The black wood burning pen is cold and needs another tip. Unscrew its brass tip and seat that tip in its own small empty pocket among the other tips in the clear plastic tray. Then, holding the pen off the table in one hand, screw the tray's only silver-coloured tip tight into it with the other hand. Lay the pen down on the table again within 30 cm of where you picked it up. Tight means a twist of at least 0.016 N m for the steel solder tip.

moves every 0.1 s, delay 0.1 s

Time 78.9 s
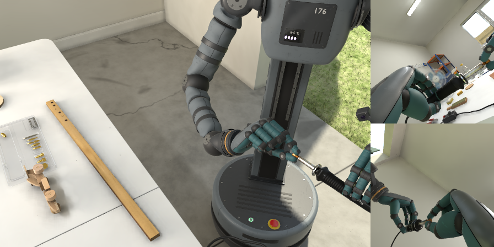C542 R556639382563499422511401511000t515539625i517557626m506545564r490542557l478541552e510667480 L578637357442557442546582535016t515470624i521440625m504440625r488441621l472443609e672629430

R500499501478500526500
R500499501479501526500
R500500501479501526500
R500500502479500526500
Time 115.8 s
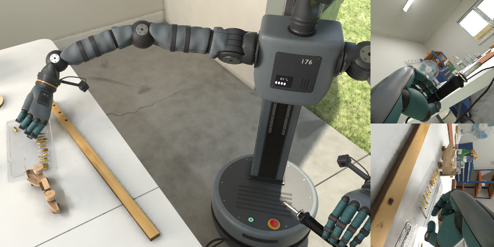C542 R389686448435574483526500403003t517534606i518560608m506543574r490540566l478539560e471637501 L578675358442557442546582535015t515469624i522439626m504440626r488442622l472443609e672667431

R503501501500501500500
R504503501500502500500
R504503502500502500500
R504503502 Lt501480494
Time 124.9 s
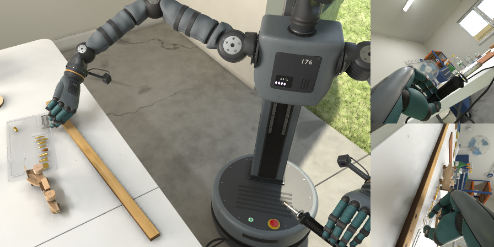C542 R405684458430567476533500406006t515530624i516559624m507544573r490540565l479539559e480625525 L578675358442557442546582535015t515470624i522439626m504440626r488442622l472443609e672667430

R501501501t501506499i501495499m500500498r500500498l500501498
Rt500499500i500501500m500500501r500501500l500500501
Rt499499501i499503501m500500501
Rr500500502
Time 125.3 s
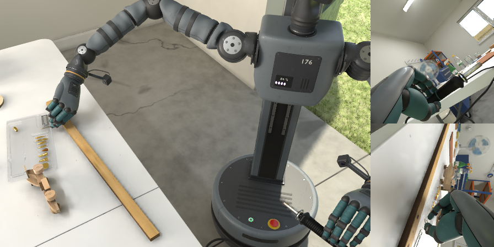C542 R405685458430567476533500406004t515533624i516559625m506544574r490540565l479539559e479625525 L578675358442557442546582535015t515470624i521439626m504440625r488442622l472443609e672667430

hold
Ri500501500
hold
Rt501500500
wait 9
R500499501
hold
R500500500
hold
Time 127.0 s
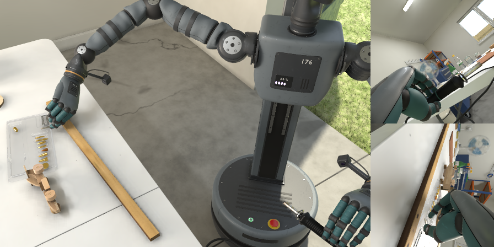C542 R405685458430567476533500406006t515532625i516561625m506544574r490540566l479539560e479626525 L578675358442557442546582535015t515470624i521439626m504440625r488442622l472443609e672667430

hold
R501501501
R501503501
R501503501
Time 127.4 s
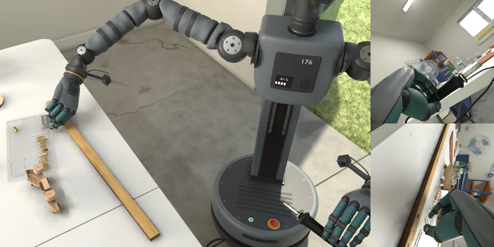C542 R405685458430567476533500406006t515532625i516561625m506544574r490540566l479539560e479626524 L578675358442557442546582535015t515470624i521439626m504440625r488442622l472443609e672667430

R501503500
R500503500
hold
hold
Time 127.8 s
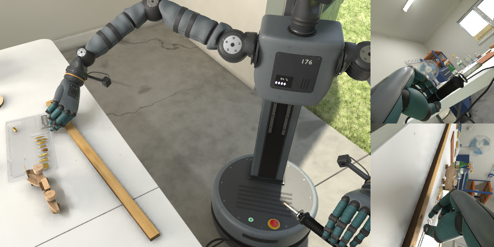C542 R404687458430567476533500406006t515532625i516561625m506544574r490540566l479539560e479627524 L578675358442557442546582535015t515470624i521439626m504440625r488442622l472443609e672667430

hold
Rt500506499i501495500
hold
Rt499506500i500495500
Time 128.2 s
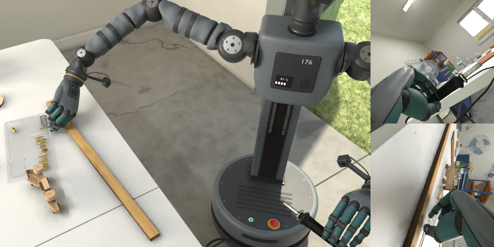C542 R404687458430567476533500406002t515534624i516559626m506544574r490540566l479539560e479627524 L578675358442557442546582535015t515470624i521439626m504440625r488442622l472443609e672667430

Rt500504500i500495500
Rt500503500i500495500
Rt500505500i501495500
Rt500503499
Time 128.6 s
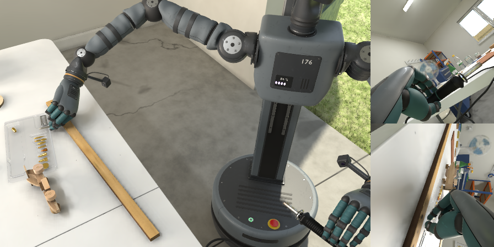C542 R404687458430567476533500406000t515538625i516554626m506544574r490540566l479539560e479627524 L578675358442557442546582535015t515470624i521439626m504440625r488442622l472443609e672667430

Rt501507497i501493497m500500498r500500498l500501498
R501500500t501507497i501494497m500500497r500500497l501500497
Rt501511497i501493498m500500497l501500497
Rt501510497m500500497r500500497l501500497
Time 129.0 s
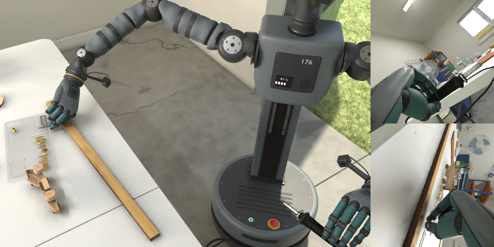C542 R404687458430567476533500406000t515538624i517550625m506544573r490540565l479539558e479627524 L578675358442557442546582535015t515470624i521439626m504440625r488442622l472443609e672667430

R501499501m500500497r500500497
Rt502510497m500500497r500500497l500500498
Rt501505499i501497499m500500499r500500499
Rt500499500i500499500m500500502r500500502l500500501
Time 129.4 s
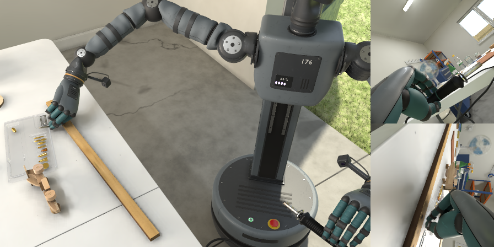C542 R404687458430567476533500406000t515539624i517551626m506544569r490540561l479539555e479627524 L578675358442557442546582535015t515470624i521439626m504440625r488442622l472443609e672667430

Rt500499500i500501500r500500502
Rt500498500
Rt500499500i499503501
Rt500498500i499505501
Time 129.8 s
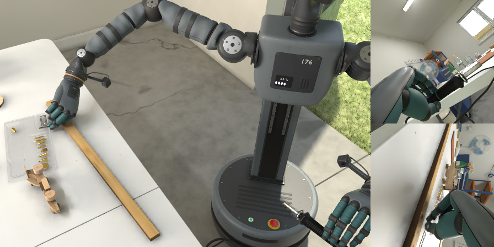C542 R404687458430567476533500406000t514536625i517550625m506544571r490540563l479539556e479627524 L578675358442557442546582535015t515470624i521439626m504440625r488442622l472443609e672667430

Rt501493499i498517501m500500501r500500502l500500502
Rt501494499i499512499m500500502
Rt501497500i499507499m500500503r500500502
Rt500501500i500501499m500500502r500500502l500500502
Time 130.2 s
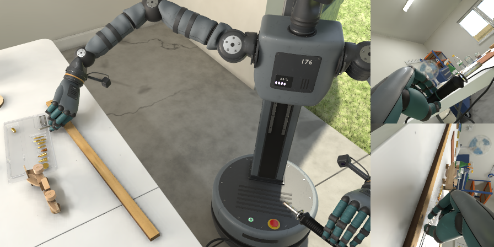C542 R404687458430567476533500406008t515530624i516562626m506544572r490540564l479539558e479627524 L578675358442557442546582535015t515470624i521439626m504440625r488442622l472443609e672667430

Ri500499500
hold
hold
Rm500500501
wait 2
R501493501
R501485501
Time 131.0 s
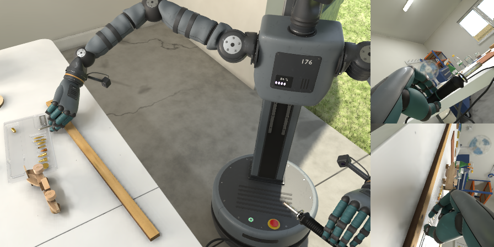C542 R404687458430567476533500406006t515532624i516562625m506544574r490540566l478539559e479627524 L578675358442557442546582535015t515470624i521439626m504440625r488442622l472443609e672667430

R499476500
R497472499
R498481499
hold
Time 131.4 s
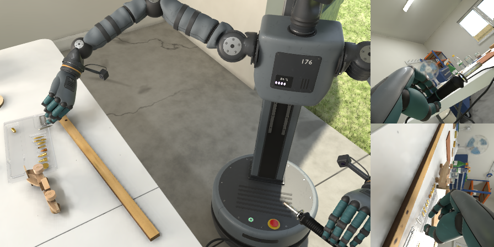C542 R403678457430567476533500406006t515532624i516562625m506544574r490540566l478539559e480623523 L578675358442557442546582535015t515470624i521439626m504440625r488442622l472443609e672667430

hold
hold
Rt500499501i499502501
Rt500490502i499513502
Rt500475502i499528502
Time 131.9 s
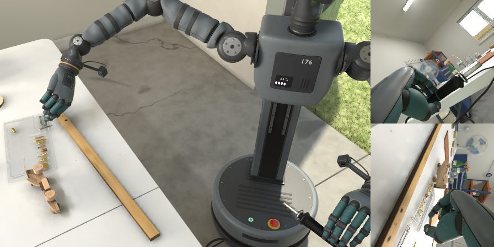C542 R403677457430567476533500406007t515531625i516562626m506544574r490540566l478539559e480622523 L578675358442557442546582535015t515470624i521439626m504440625r488442622l472443609e672667430

Rt500464499i499534499
Rt501466496i501530496
Ri501518496
Rt500490498
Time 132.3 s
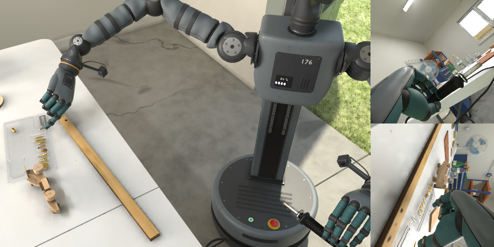C542 R403677457430567476533500406058t515498625i514597626m506544575r490540566l478539559e480622523 L578675358442557442546582535015t515470624i521439626m504440625r488442622l472443609e672667430

hold
hold
hold
Re499507504
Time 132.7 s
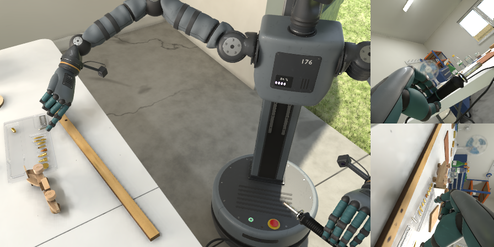C542 R403677457430567476533500406072t515488623i515606624m506544575r490540566l478539559e480622523 L578675358442557442546582535015t515470624i521439626m504440625r488442622l472443609e672667430

Re499510506
Re499511506
Re499511505 Lt499480493i499511496m501505498r500504498
Re499512505
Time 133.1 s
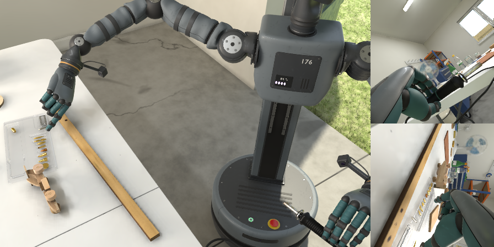C542 R403677457430567476533500406072t515488623i515606624m506544575r490540566l478539559e480625525 L578675358442557442546582535015t515470624i521439626m504440625r488442622l472443609e672667430

Re499512505
R500499500t500507502i500498501e498511502
R492501497501496498500t500512502i500493502e491518489
R483504495502491496500t500515500i500489501e483525471
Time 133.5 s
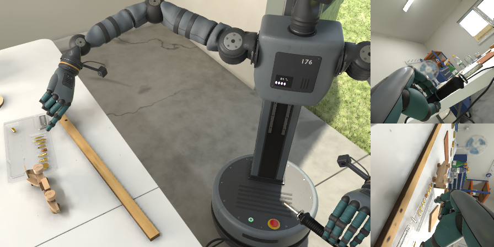C542 R401677457432568474536500407065t515494625i515603625m506544575r490540566l478539559e478633526 L578675358442557442546582535015t514470624i521439625m505440626r487442621l472443609e672667430

R483506494502491495500t500511498i500488501e482527463
R485505495502492496500t500508494i500488495
R490506498502495497500t500509488i499488488
R497511501502498497500t501510485i501488483
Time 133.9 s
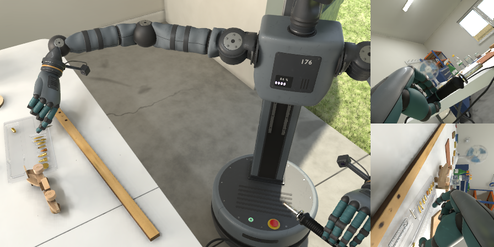C542 R395680453440574468547500412041t515508619i515585620m506544575r490540566l478539559e471645508 L578675357442558442546582535015t514470624i521439625m505440626r487442621l472443609e672667430

R500509502t501510487i501490487
R501508502500500500500t501511493i501490494
R501507502t501510497i501490498
R502507500t501511500i501488500
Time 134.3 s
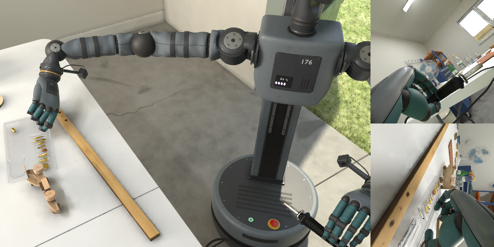C542 R394684454441574468548500412024t516520607i516573608m506544575r490540566l478539559e471647506 L578675358442557442546582535015t514470624i521439625m505440626r487442621l472443609e672667431

R502506500t501508500i502488500
Ri501495500
Rt500503500i500496500
R502499501t500502500i500499500
